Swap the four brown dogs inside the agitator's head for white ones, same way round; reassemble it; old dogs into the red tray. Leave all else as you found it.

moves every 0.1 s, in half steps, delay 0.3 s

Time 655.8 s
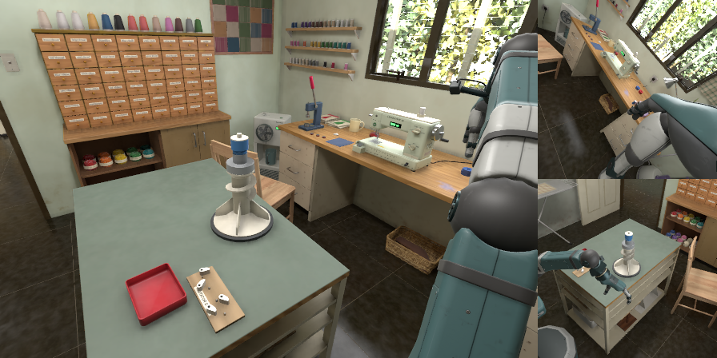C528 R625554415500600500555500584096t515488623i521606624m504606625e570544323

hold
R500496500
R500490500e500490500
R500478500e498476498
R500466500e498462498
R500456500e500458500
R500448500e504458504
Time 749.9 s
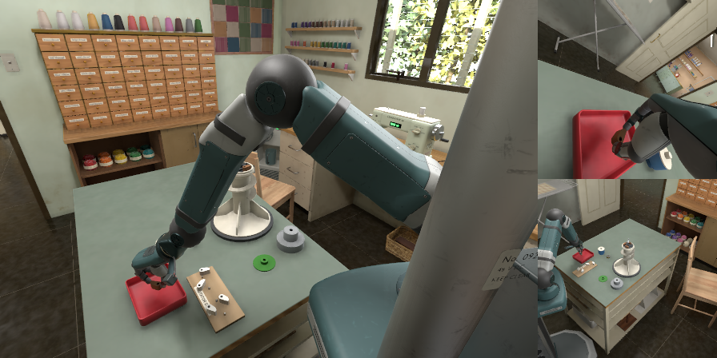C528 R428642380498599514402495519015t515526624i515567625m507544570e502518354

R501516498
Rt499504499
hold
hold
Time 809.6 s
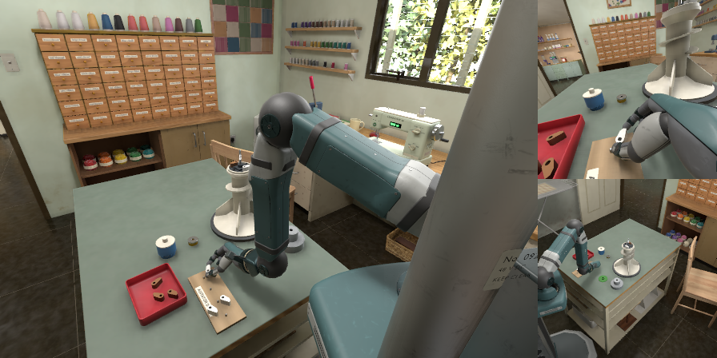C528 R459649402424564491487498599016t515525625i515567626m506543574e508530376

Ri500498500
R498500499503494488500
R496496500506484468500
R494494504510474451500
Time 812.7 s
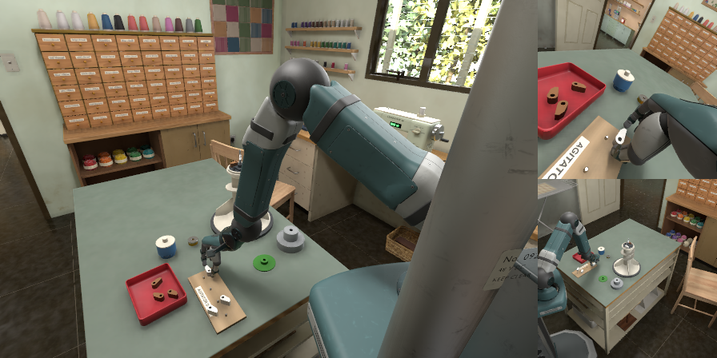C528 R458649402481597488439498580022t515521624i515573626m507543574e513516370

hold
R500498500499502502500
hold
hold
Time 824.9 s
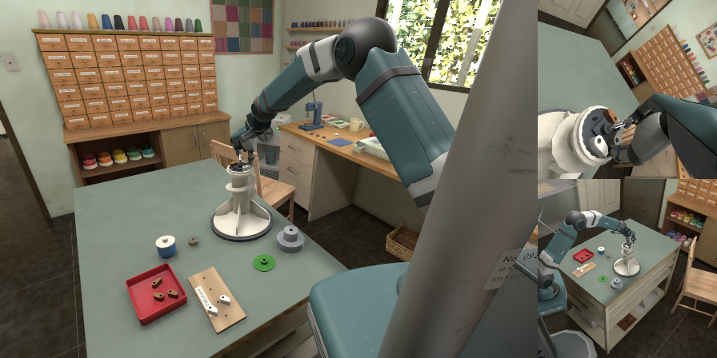C528 R480590473510598517430495571022t515521624i515573626m507543571e540501378

R500454500
R494460499499502502500
R482474496495506506500
R467490491489510508500
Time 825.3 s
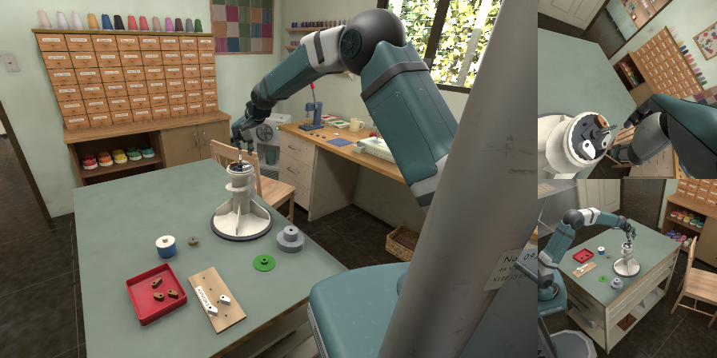C528 R480580473510598517430495571022t516521624i515572625m506543574e541498376

R457502489486514511500
R459508489487512509500
R468510492490508507500
R482506496494506504500
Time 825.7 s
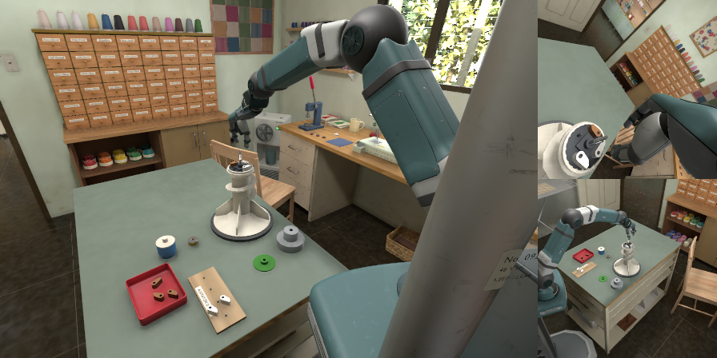C528 R475576472506599512433496575022t516521624i515572625m506543574e539499376

hold
hold
hold
R499500497
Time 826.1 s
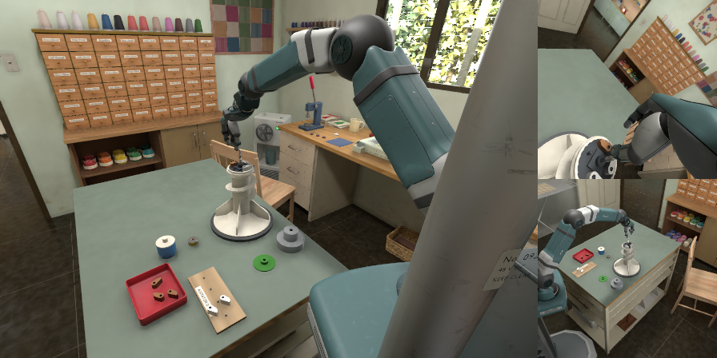C528 R469577470503600505438498579022t516521624i515573625m506543574e537501377

hold
R500500500
hold
hold
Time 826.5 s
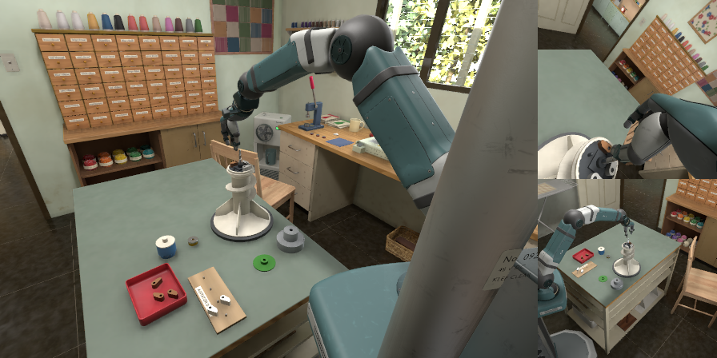C528 R469577470503600505438498579022t516521624i515572625m506543574e537501377

R502500501
hold
R502506501t500505500i500490500
R502518501
R502538501t500505500i500494500
R502556501t500504500i500496500
R500560500t500504500i500498500
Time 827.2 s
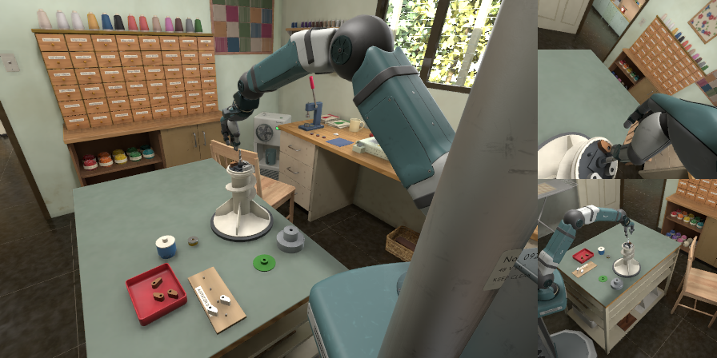C528 R470578470503600505438498579017t516524624i515568625m506543574e537501377

R500548500t500502500i499500500
R500534500t500507498i501494498m500500499
R500524500t499502500i500499500m500501500
R498516499t500508498i501492498m500500499
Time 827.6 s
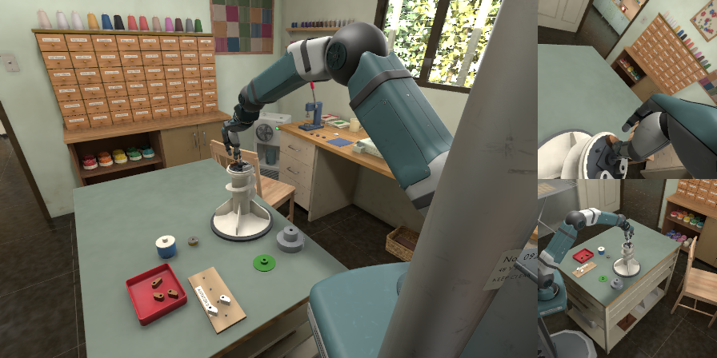C528 R470589470503600505438498579010t516529625i516563625m506543574e535504380

R500506500t501515495i502485495m500500497
R501500498t500499500i500501500m500500501
Rt499496502i499506502
Rt499495502i499507502m500500502
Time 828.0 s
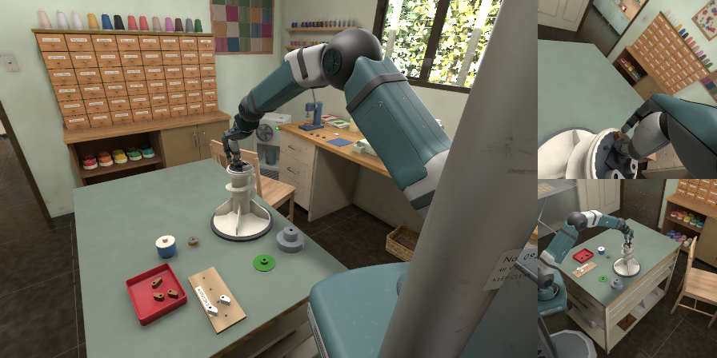C528 R469593470503600505438498579002t515534623i516558624m506544574e535506381

R500500500t500497501i499504501
R502502501t500499500i500501500
Ri500499500
hold
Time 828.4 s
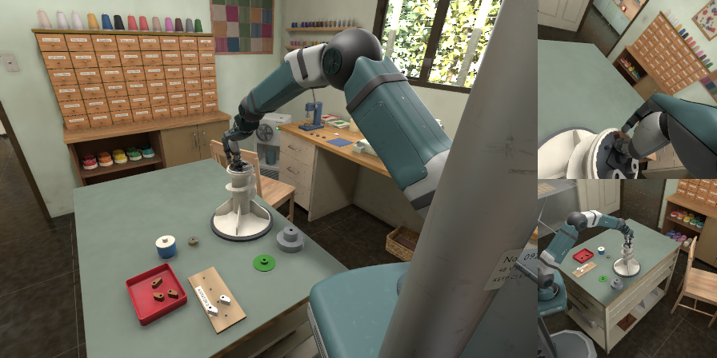C528 R470593470503600505438498579007t515531625i515563626m506544574e535505380

Rt499505500i500494500
hold
Rt500505500i501493500
Rt500502499i501498499
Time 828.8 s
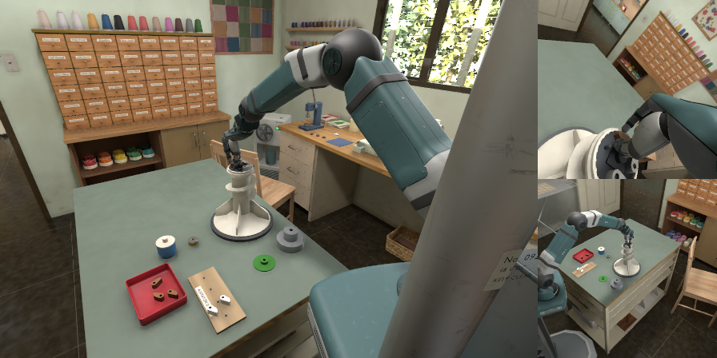C528 R470593470503600505438498579007t516531624i515562626m506544574e535505381

Rt500505498i501494498m500500499
Rm500500497
hold
Rt500505499m500500497
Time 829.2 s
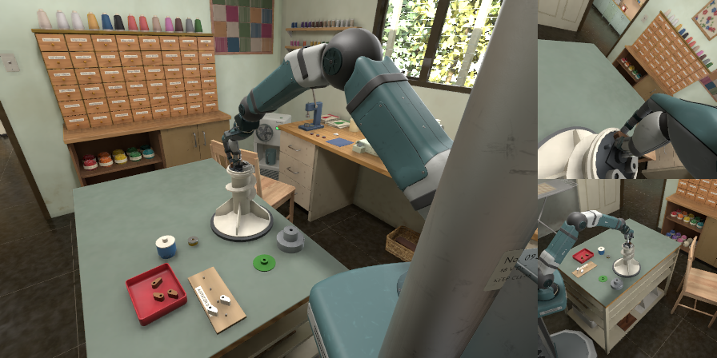C528 R470593470503600505438498579002t515534625i516558626m506544574e535505381

R498496499m500500497
R498488499
R500478500502500501500
R502472501
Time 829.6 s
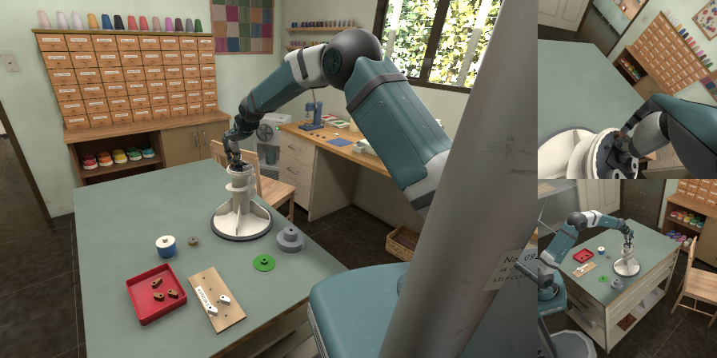C528 R470593470503600505438498579002t515534624i516557626m506544571e535505380

R500460500m500500498
R499440502
R500434500
R500444500
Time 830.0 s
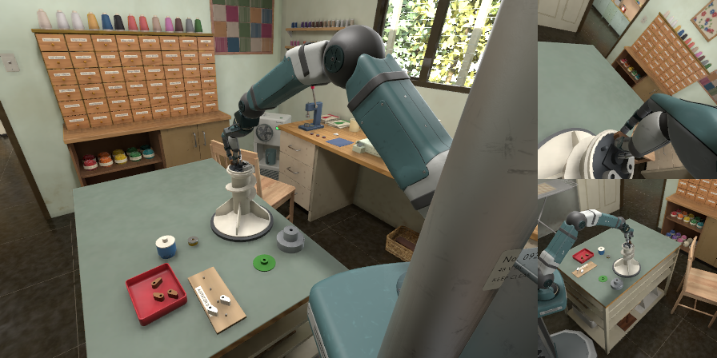C528 R470589470502600506438497579002t515534625i516557626m506544569e536503379

R500468500
R500486500
hold
hold
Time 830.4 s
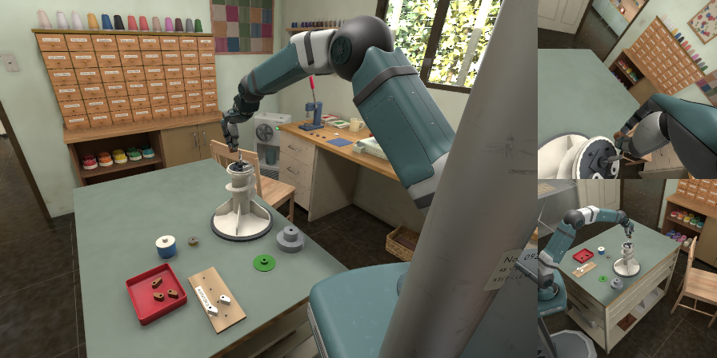C528 R470577470502600506438497579002t515534625i516557626m506544568e537501377

hold
hold
R495506491500498500500
R486514478502496501500
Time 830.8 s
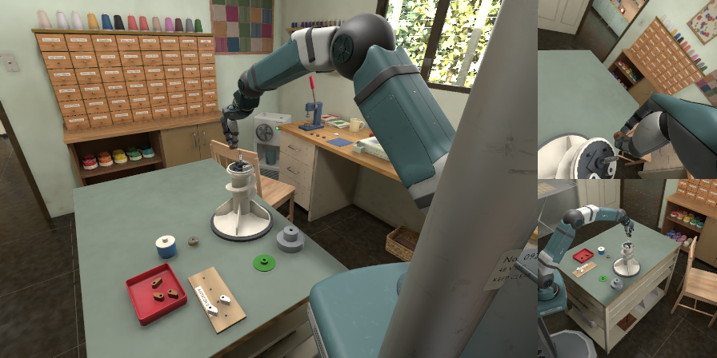C528 R470576470502600506438497579002t515534625i516557626m506544568e537501377

R471526453504492502500
R457540431505488504500
R444554407506484505500
R437562395508480506500
R433566389508478506500
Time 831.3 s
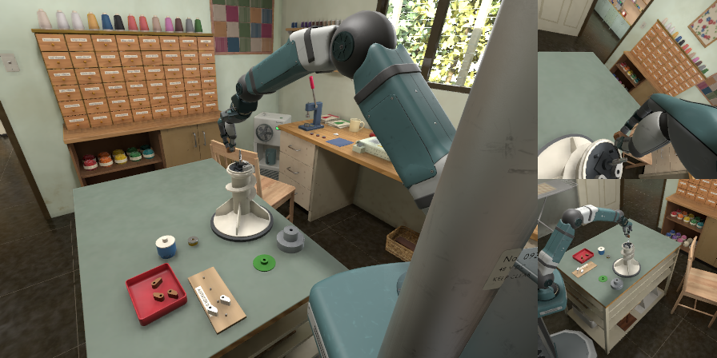C528 R466580464501600507435495576002t515534625i516557626m506544568e536499373

R431566388507478508500
R429568387506478507500
R429568387506478507500
R430568385505478509500
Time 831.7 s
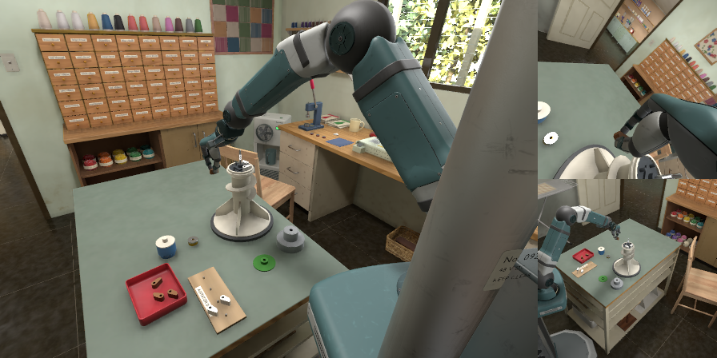C528 R453593444495599513425488566002t515534625i516557626m506544568e531497367

R430566385507478510500
R430566385507476510500t501505499
R430566385505476509500
R430568385505478509500
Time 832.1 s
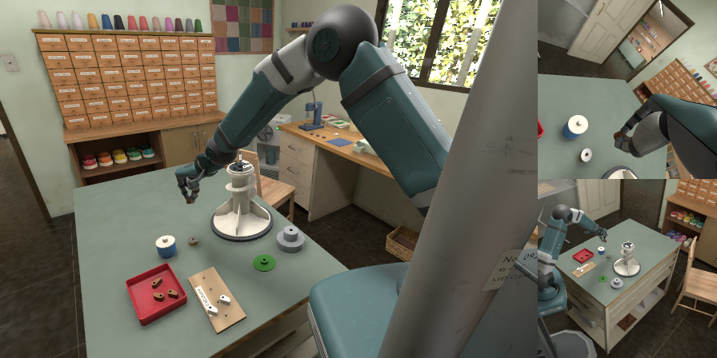C528 R439606421488598516417481553002t515534625i516557626m506544568e522501362

R433568389504478511500
R441578399502480510500
R451588415503484508500
R466588444502490505500
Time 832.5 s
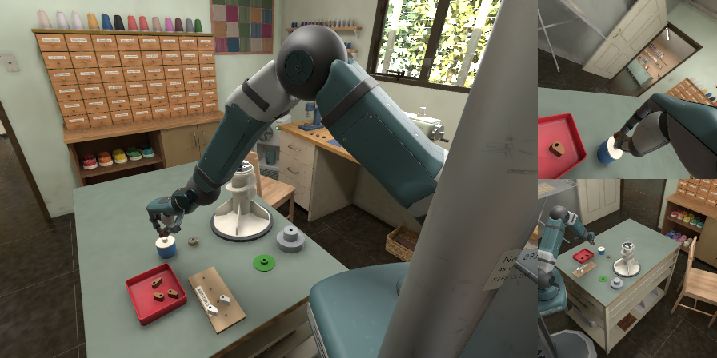C528 R425620399479596517411474537002t516534625i516557626m506544568e510509357

R482580472501494503500
R495564491
R500550496
R501538498
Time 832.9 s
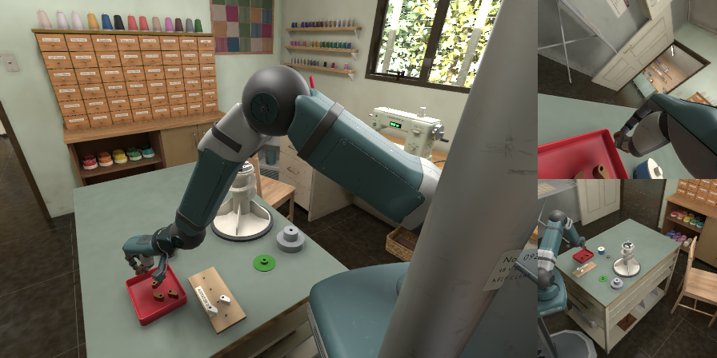C528 R416637384473595516409470528002t516534625i516557626m506544568e500523355

R500530500
R500518500
hold
hold
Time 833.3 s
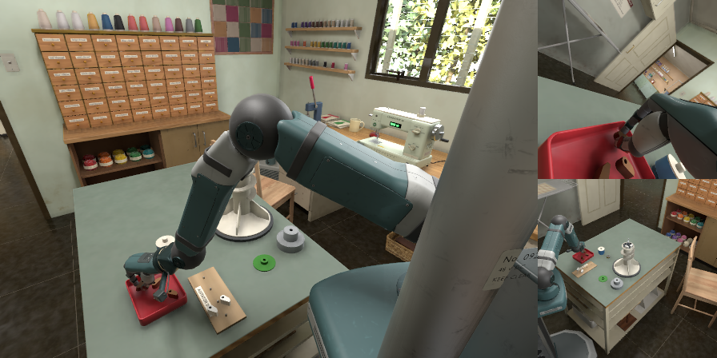C528 R415647384473595516409469527002t516534625i516557626m506544568e497530356

R502498501
hold
hold
Rt500503499i500498499
Rt501500500i500499500
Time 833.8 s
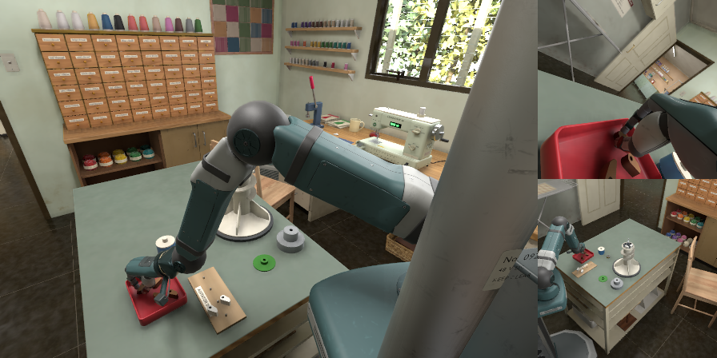C528 R415649384473595516409469527002t516534625i516557626m506544568e497530356

Rt500498500i500502500
Rt500496500i500504500
Rt499490500i499511500m500500502
Rt499487500i499515500m500499503
Rt500491500i500511500m500499504
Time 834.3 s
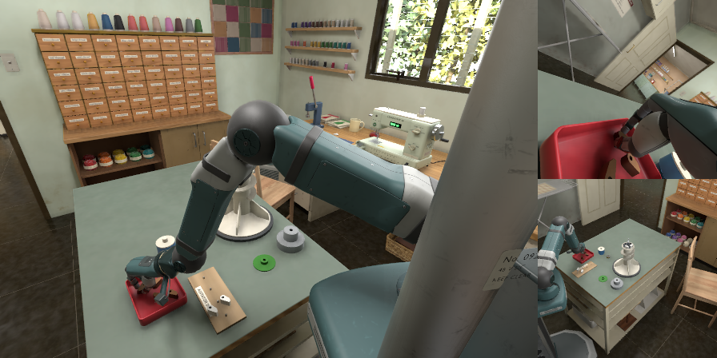C528 R415649384473595516409469527004t516533625i516559626m506544568e497530356

Ri500505500m500499503
Rm500500502
R500500500m500500502
Rm500501502
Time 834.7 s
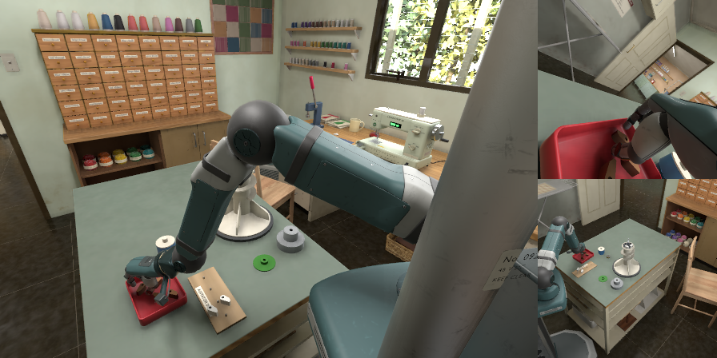C528 R415649384473595516409469527022t515521625i515572626m506543571e497530356

hold
R500494500
R500482500
R500466500
R500456500
R507452499498502499500
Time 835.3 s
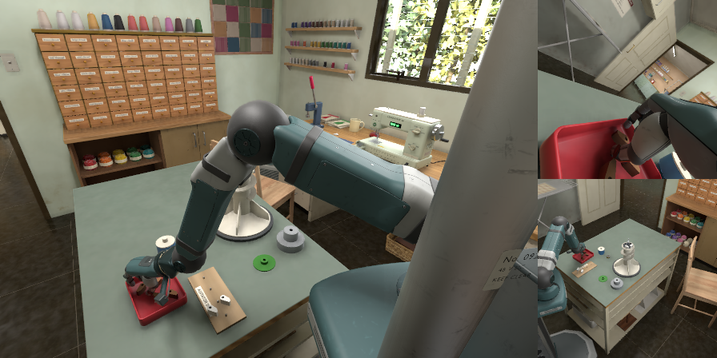C528 R415648384473595516409469527023t515521625i515573626m506544574e497529356

R520454496496502498500
R544462492494504495500
R575478487488508492500
R603494482484514488500
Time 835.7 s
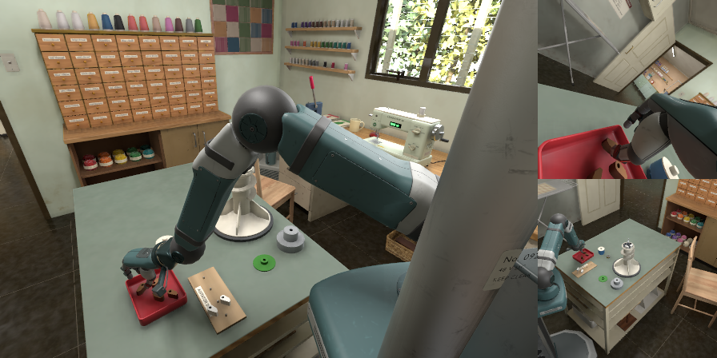C528 R416639384473595515409470528023t515521625i515573626m506544574e501521355

R623506478480516486500
R631514475481518484500
R632518473481518484500
R624518476481518484500
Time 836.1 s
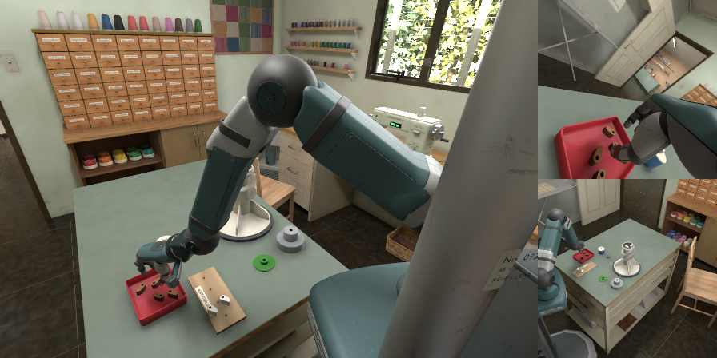C528 R433636380480598509410478537023t515521625i515573626m506544574e508510354

R608516482484518488500
R581512487487514490500
R550512492493508492500
R527510495495504496500
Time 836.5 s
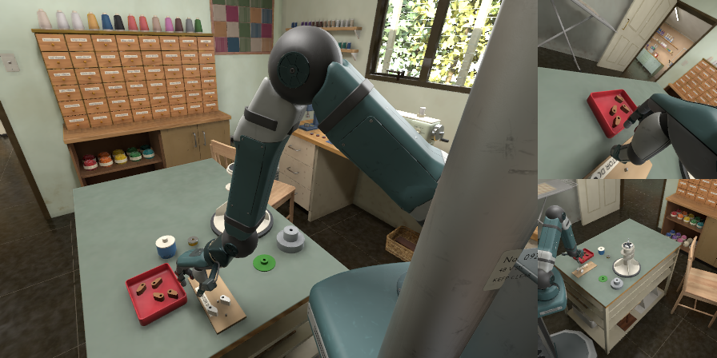C528 R459639374489599497414492550023t515521625i515573626m506544574e514504355

hold
R504500502
hold
hold
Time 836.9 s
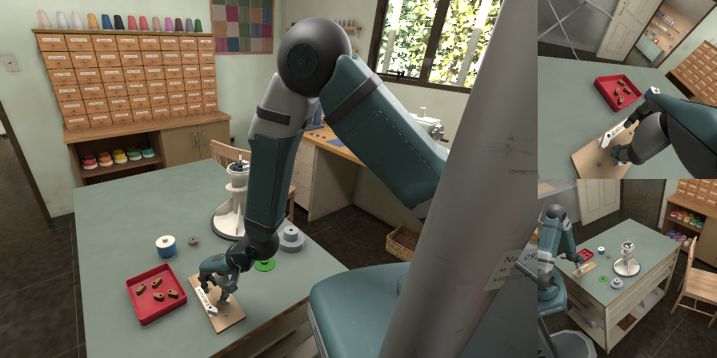C528 R468641373493600493417498555023t515521625i515573626m506544574e515504355

hold
hold
R500500500
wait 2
R497504492500498500500
R492510483500494500500
R492512479500494500500
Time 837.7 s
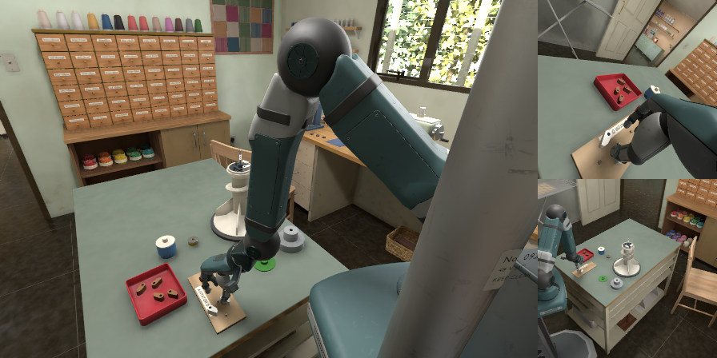C528 R469641373493600493417498555023t515521625i515573626m506544574e515504355

R491512481500494500500
R494512489
R497514496
R500518500
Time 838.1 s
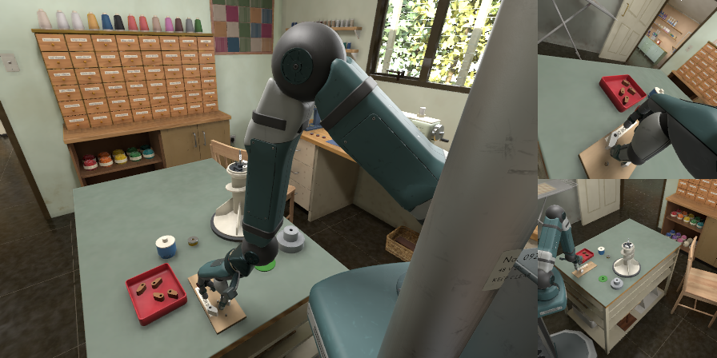C528 R467643369494600493415498552023t515521625i515573626m506544574e513505354

R500518500
R501518498
R501516498
hold
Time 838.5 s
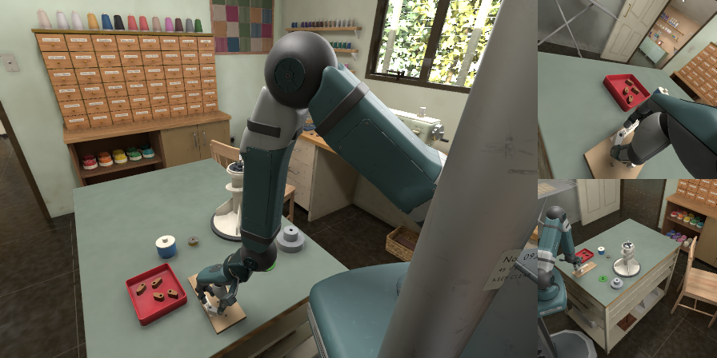C528 R467647369494600493414498551023t515521625i515573626m506544574e510508355

hold
hold
hold
hold
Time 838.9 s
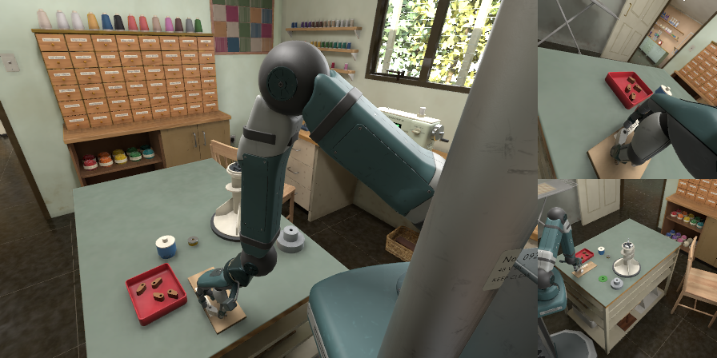C528 R467649369494600493414498551023t515521625i515573626m506544574e509510355

Rt500506500i500493500
hold
Rt500506500i500493500
Rt500501499i500497499
Rt500503499i500495499m500500499
Ri500496499m500500498
Rt500504499m500500497
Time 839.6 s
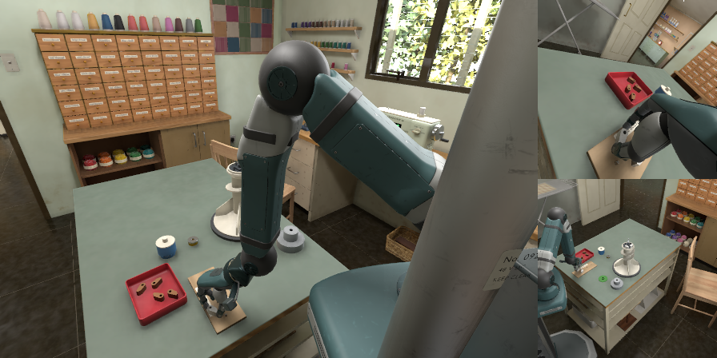C528 R467649369494600493414498551016t516525625i515568626m506544574e509510355

R501502503
R501502503494508504500
R503502504484524510500
R505502503479536517500
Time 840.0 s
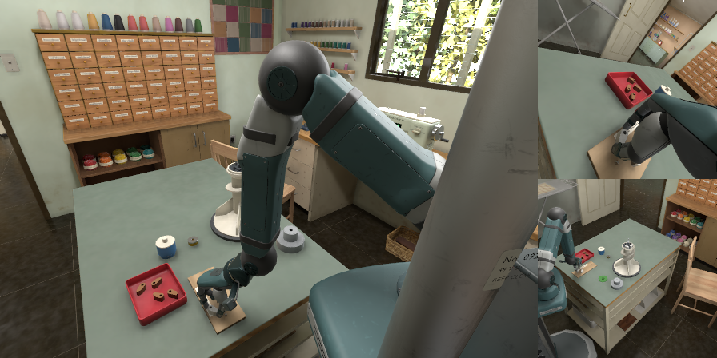C528 R467649369494600493414498551016t515525624i515567626m506544572e509510355

R507502503475540521500
R507502503476540524500
R507504503477540527500
R508506502477538531500
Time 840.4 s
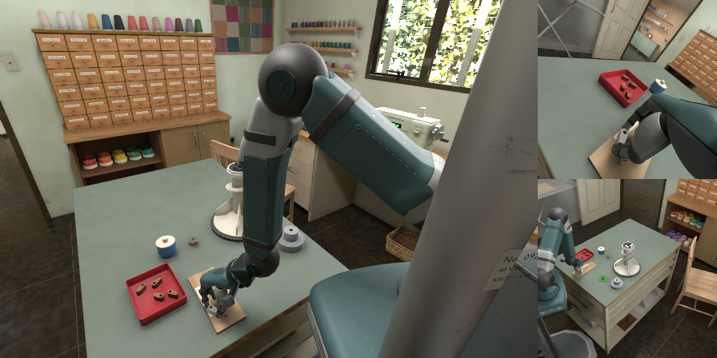C528 R467649369483597484425498566016t515525624i515567626m506544571e508512357

R508506502478536534500
R508506502479534539500
R509508500480532543500
R507508499483524536500
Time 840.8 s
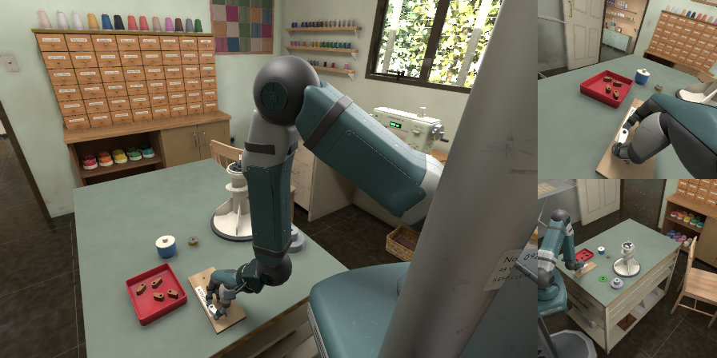C528 R467649369459588476447498585016t515525624i515567626m506544571e505518360

R504504500491512520500
hold
hold
hold
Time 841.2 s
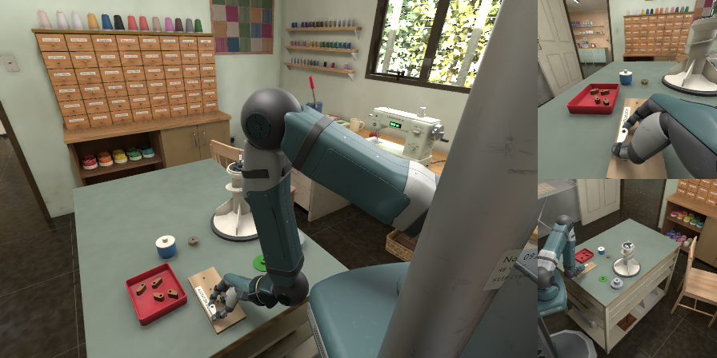C528 R468650369434571476465499594016t515525624i515567626m506544571e500529363

Rt500502500i500498500
Rt500501500i500501500
Rt500498500i500502500
Rt500496500i500504500
